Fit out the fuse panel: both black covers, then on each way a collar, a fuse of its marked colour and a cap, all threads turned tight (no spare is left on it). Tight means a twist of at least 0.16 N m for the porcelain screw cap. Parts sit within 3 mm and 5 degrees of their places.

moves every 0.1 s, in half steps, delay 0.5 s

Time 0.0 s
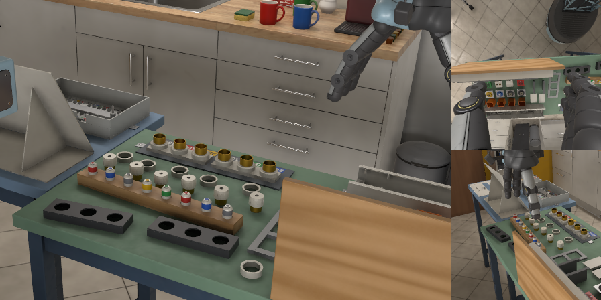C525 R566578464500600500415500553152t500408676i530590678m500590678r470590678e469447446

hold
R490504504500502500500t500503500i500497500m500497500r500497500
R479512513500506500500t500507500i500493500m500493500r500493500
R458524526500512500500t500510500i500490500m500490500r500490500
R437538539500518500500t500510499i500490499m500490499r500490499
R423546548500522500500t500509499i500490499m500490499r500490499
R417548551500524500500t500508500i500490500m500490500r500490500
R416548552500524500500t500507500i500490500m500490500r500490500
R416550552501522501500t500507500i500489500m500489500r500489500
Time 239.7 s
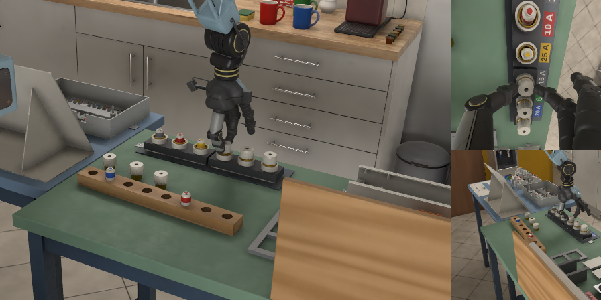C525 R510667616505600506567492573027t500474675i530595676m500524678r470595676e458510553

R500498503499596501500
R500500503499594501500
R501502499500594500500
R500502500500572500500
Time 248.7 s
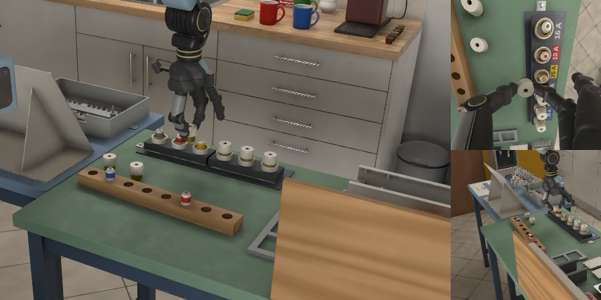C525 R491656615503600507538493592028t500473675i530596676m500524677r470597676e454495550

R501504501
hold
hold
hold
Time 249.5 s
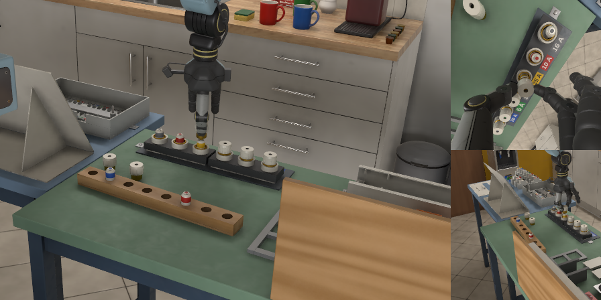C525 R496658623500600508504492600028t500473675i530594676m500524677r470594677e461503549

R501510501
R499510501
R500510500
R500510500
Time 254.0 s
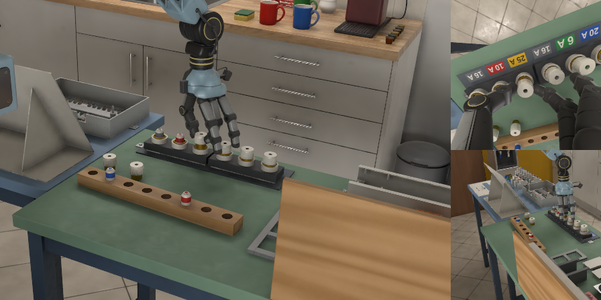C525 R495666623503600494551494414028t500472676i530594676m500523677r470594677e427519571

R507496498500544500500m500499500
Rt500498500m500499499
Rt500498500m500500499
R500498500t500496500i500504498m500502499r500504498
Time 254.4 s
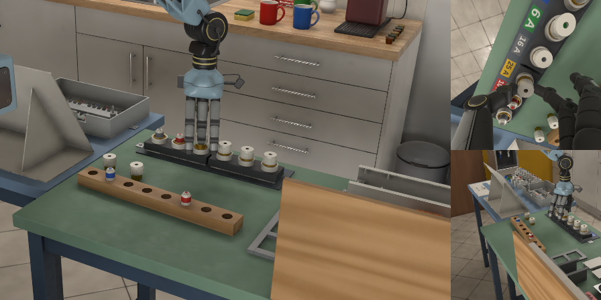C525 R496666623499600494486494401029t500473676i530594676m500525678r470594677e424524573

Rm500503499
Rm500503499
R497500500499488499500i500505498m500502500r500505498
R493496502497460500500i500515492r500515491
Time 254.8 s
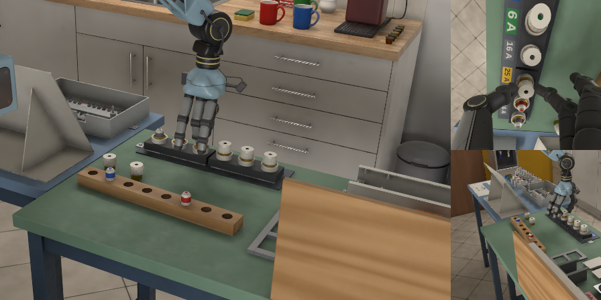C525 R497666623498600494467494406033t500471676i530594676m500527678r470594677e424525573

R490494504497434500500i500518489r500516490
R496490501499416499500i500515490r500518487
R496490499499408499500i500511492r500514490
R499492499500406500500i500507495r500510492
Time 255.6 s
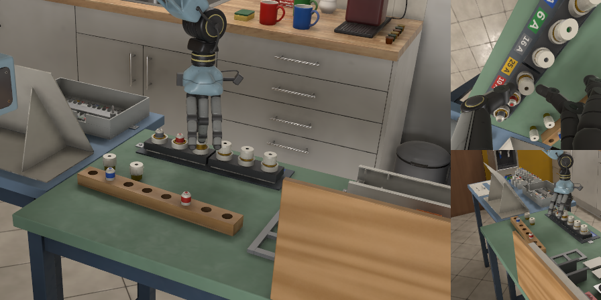C525 R495664624503600493534492406039t500468676i530618662m500530678r470622660e424520572

R500500497500402500500i500501499
R501500496500404500500
R501498499500404500500r500505496
R499500499500402500500
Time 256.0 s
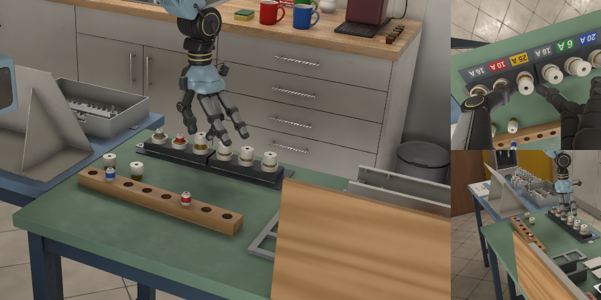C525 R495664624507600496587492451039t500468676i530624658m500530678r470622660e427515570

R501498499500402500500r500503497
R501500496500400500500
R503500497500400500500
R501500499500398500500
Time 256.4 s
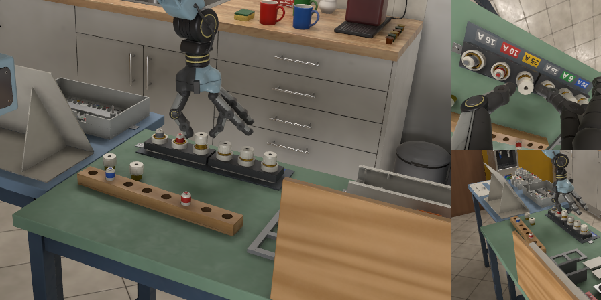C525 R495664623508600501599492511039t500468676i530624657m500530678r470622659e436509566

R503498500500398500500
R501500499499400501500
R504500499499402501500
R503500500499402501500
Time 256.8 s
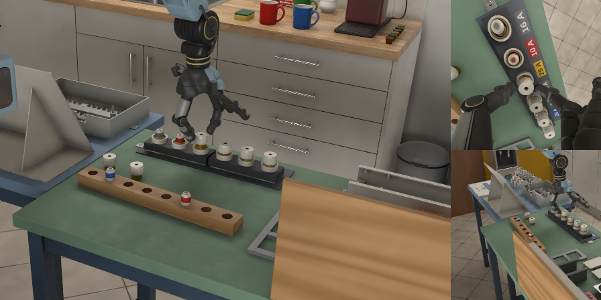C525 R495664623506600506559492580039t500468676i530624657m500530678r470625656e448505558

R503500500501402501500
R501502499501402501500
R503500500500402500500
R501500501500404500500
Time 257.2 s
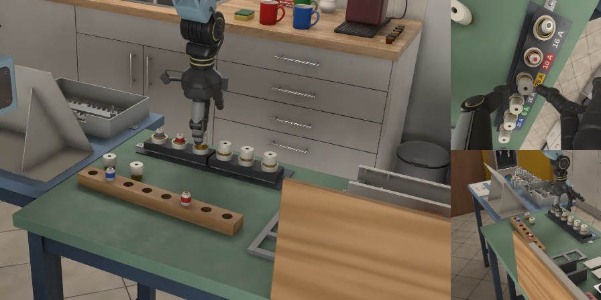C525 R495664623501600508499492600039t500468676i530624657m500530678r470625656e461507550

R499502501500404500500
R501502501500404500500
R500502503500406500500
R500504503500408500500
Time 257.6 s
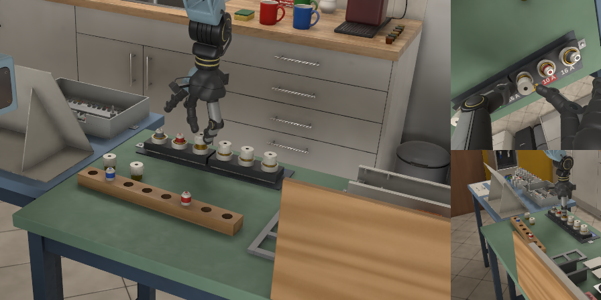C525 R496663623495600506433492574039t500468676i530624657m500530678r470625656e472512543

R497506503500406500500
R500506503500410500500t500503500m500498500
R499504501500420500500t500505500m500495500
R499502501500440500500m500491500
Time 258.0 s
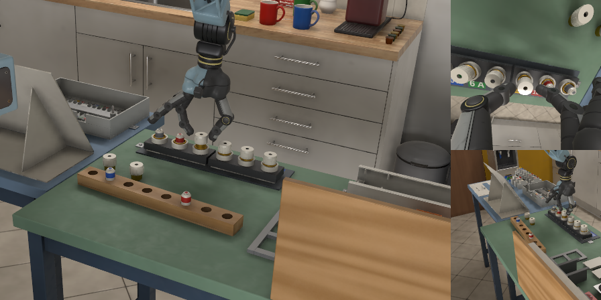C525 R496664624493600502401493513039t500468676i530624657m500530678r470625656e478518539

R500502500500470500500t500504500m500496500
Rt500504500m500502500
R500500500t500502499m500497499r500499501
Rt500505498i500496504m500489497r500494505
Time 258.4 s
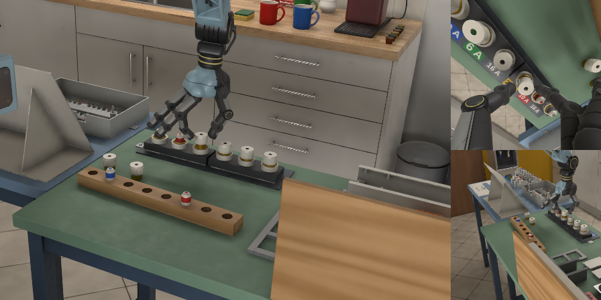C525 R496665624493600497413492451035t500470676i530624657m500528678r470625656e481524537

R499500499500512500500t500509497i500493506m500481494r500493506
R501500499500538500500t500510497i500493506m500482494r500493506
R501500499500564500500t500510497i500492506r500492506
R501500499500584500500t500511497i500492506r500492506
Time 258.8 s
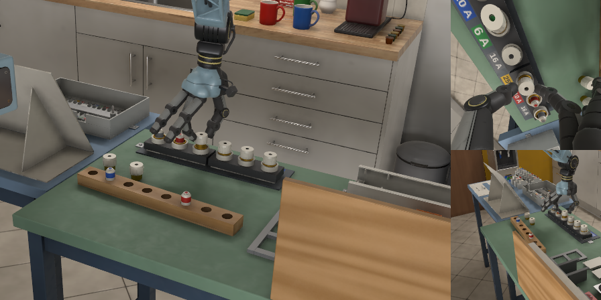C525 R496665624494600496421492439031t500473676i530624657m500527678r470625656e481525537

R500500497500592500500i500492506r500492506
R501500496500594500500i500492505r500492505
R501500496500594500500i500492505r500492505
R500500497500596500500i500492505r500492505
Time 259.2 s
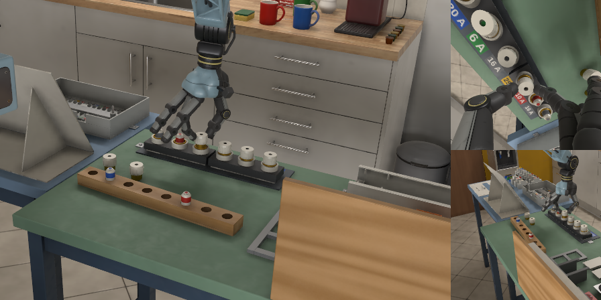C525 R496665624493600497408492461028t500473675i530617663m500524677r470617663e480524538

R499500496500598500500i500492505r500492505
R499500496500598500500
R497500497499598501500
R497500497499598501500
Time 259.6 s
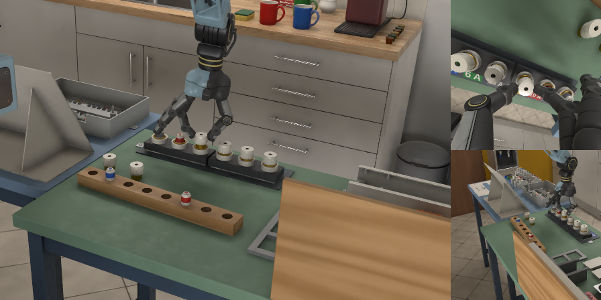C525 R496665624493600503404492527027t500474675i530607670m500524677r470607670e477518540

R497500497500598500500
R496500496500598500500
R496500499500600500500
R496500499500602500500
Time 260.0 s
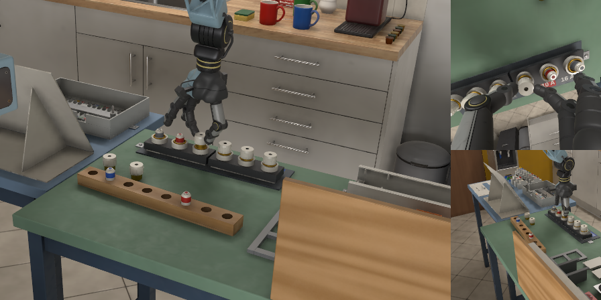C525 R496665623497600507454492588027t500474675i530599675m500524677r470599675e470512545

R494500500500604500500
R494500500500604500500
R496500501500602500500
R496500501500600500500
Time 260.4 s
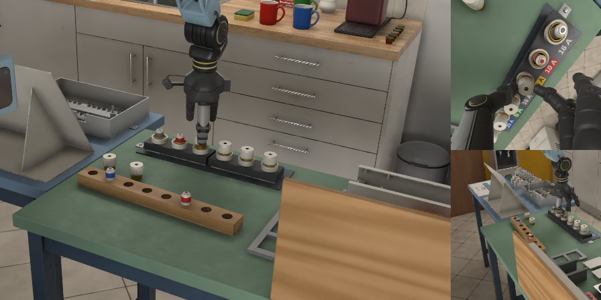C525 R496665623502600508524492597027t500474675i530599675m500525677r470599675e459508552

R496498504500598500500
R496500504500598500500
R497500503500598500500
R499498504500596500500
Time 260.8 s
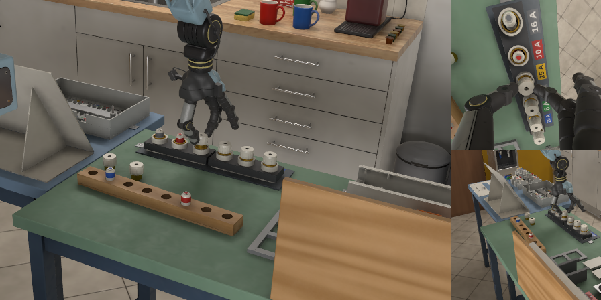C525 R495665623506600504584492554027t500474675i530599675m500525677r470599675e446507560

R499500504500596500500
R499498504500594500500
R499498504500594500500
R500500503500594500500
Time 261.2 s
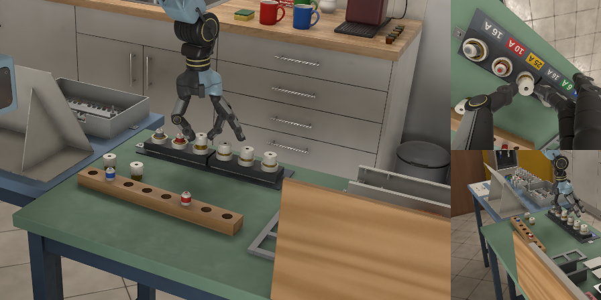C525 R495665623507600500600493494027t500474675i530599675m500525677r470599675e435511567

R500500503500594500500
R501498501500594500500e476532513
R501500501500594500500
R501500501500594500500e461550518
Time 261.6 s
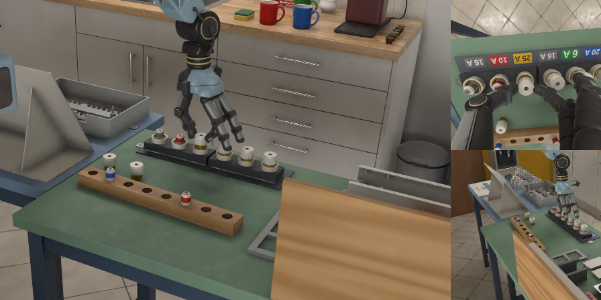C525 R495666623505600495572493431027t500474676i530599675m500525677r470599675e427517571

R501498501500592500500t500507498m500488497e452560521
R501500501500582500500t500502499m500497499e462548513
R503500500501566501500t500499500m500501500
R501500499501538501500
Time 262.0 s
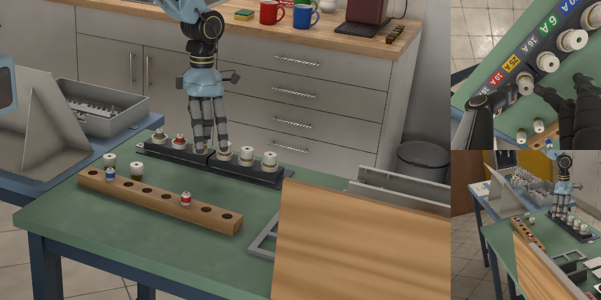C525 R495666623500600493503493400027t500474676i530599675m500525677r470599675e422524574

Rt500499500
Rt500499500m500500499
Rt500496500m500503500
Rt500495500m500504500
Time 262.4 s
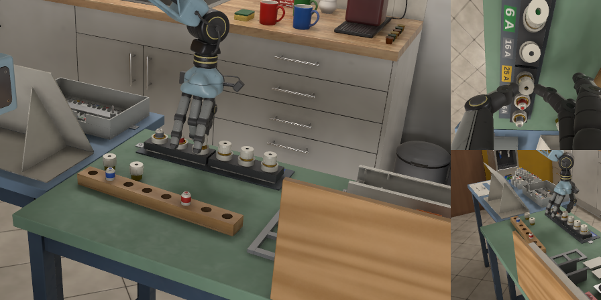C525 R495666624497600493454493412029t500474676i530599675m500526678r470599675e415533576

Rt500496500i500502499m500503500r500502499
R500500500500494500500i500513492r500513492
R501498499499470499500i500515491r500515491
R500496497499442499500i500514491r500514491
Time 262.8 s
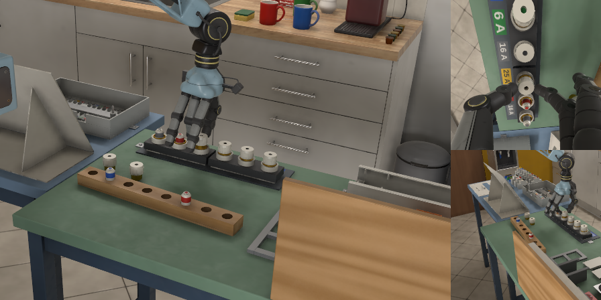C525 R495666624496600494449493414032t500472676i530599675m500527678r470599675e415533576

R499494496499422499500i500511492r500511491e525458491
R499494499500410500500i500510491r500510491e546438481
R501492501500406500500i500506495r500509492
R499496501500406500500i500505496r500508493
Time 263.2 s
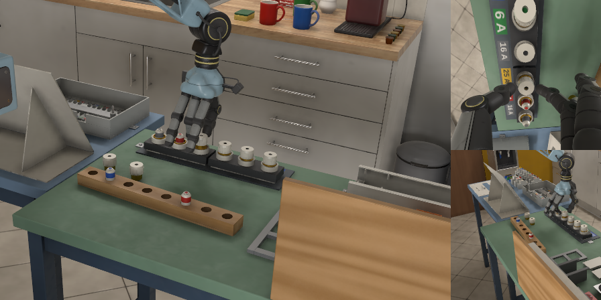C525 R495665623497600493462492408039t500468676i530612668m500530678r470612668e415532576

R494498500499406499500i500505496
R499498499499406499500i500504496r500503497
R501498496500406500500r500505496
R500500497500406500500i500502498
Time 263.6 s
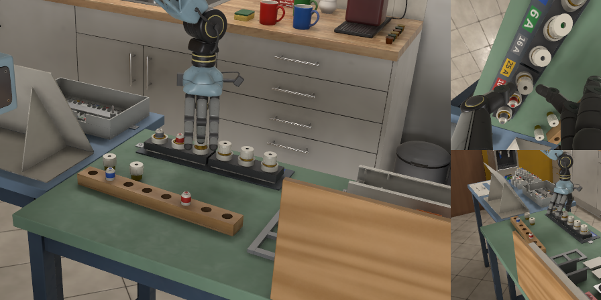C525 R496664623502600493526492404039t500468676i530620662m500530678r470619662e422523574

R499500499500406500500i500504496
R499500499500406500500
R500500497500404500500
R500498497500404500500
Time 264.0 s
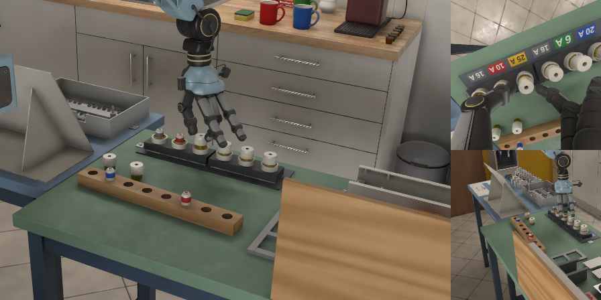C525 R495664623506600495576492436039t500468676i530622660m500530678r470620661e425517571

R503498497500402500500i500505496
R503500497500402500500
R503500497500400500500i500503497
R501500499500400500500
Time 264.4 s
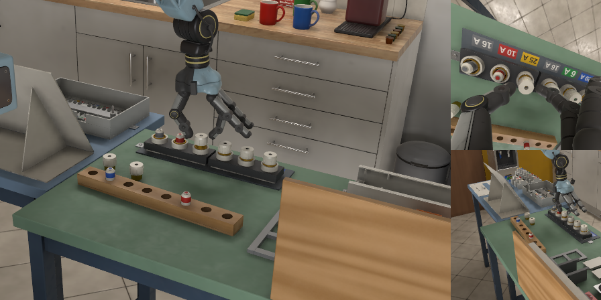C525 R495664623508600500600492500039t500468676i530622660m500530678r470623658e433510567

R501500499499398501500i500499500
R501500499499398501500
R503500500500398500500
R503500500500400500500i500501500
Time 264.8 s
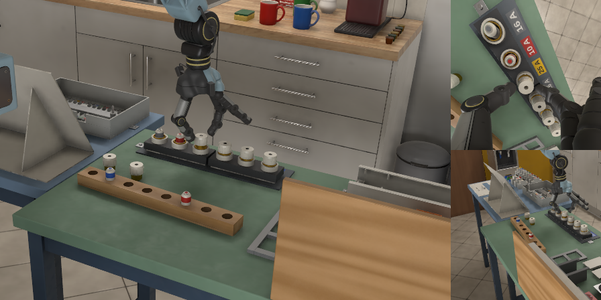C525 R495664623506600505574492566039t500468676i530625656m500530678r470623658e445506560

R501500499500402500500i500500501
R503500500500402503500i500500501
R503500500500402503500
R503500500500402500500
